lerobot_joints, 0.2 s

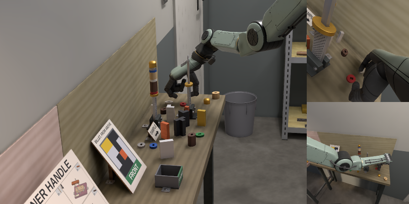R joints 73 41 41 36 -68 -73, 392 -599 28, 0 0 -100, 99 -15 0, 22, tips 23 27 129, 22 85 131, 8 53 90, -14 48 79. Torso joints 707. Camera 732 1297 748, -11 -93 -36, -99 13 -5
{"j1.pos": 72.6, "j2.pos": 41.0, "j3.pos": 41.5, "j4.pos": 35.5, "j5.pos": -68.5, "j6.pos": -73.3, "grip.pos": 19, "thumb_x.pos": 22.6, "thumb_y.pos": 27.4, "thumb_z.pos": 128.9, "index_x.pos": 22.3, "index_y.pos": 84.9, "index_z.pos": 131.0, "middle_x.pos": 7.8, "middle_y.pos": 52.7, "middle_z.pos": 89.6, "ring_x.pos": -13.6, "ring_y.pos": 48.1, "ring_z.pos": 79.5, "t1.pos": 707.0}

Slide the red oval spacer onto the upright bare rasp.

{"j1.pos": 72.6, "j2.pos": 40.9, "j3.pos": 41.5, "j4.pos": 35.5, "j5.pos": -68.5, "j6.pos": -73.2, "grip.pos": 20, "thumb_x.pos": 22.6, "thumb_y.pos": 26.9, "thumb_z.pos": 129.0, "index_x.pos": 22.3, "index_y.pos": 84.8, "index_z.pos": 131.0, "middle_x.pos": 7.8, "middle_y.pos": 52.9, "middle_z.pos": 89.1, "ring_x.pos": -13.6, "ring_y.pos": 48.1, "ring_z.pos": 79.6, "t1.pos": 707.0}
